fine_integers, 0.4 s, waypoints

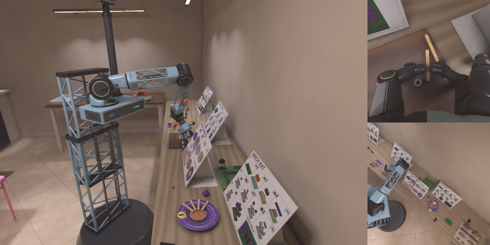R 358 567 25, 58 -6 -81, 6 -99 12, 3, tips 0 -16 157, 30 114 166, 0 10 159, -30 115 165. Base. Camera 1153 -838 792, -50 80 -34, 85 53 -2
35830,56686,2451,28976,1451,9278,250,0,-1585,15727,3034,11355,16636,0,995,15864,-3034,11527,16506,0,0,0

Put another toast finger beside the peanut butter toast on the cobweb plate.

35900,56631,4701,28966,1442,9274,14,0,-1485,15727,3034,11483,16466,0,795,15864,-3034,11544,16534,3,-3,0
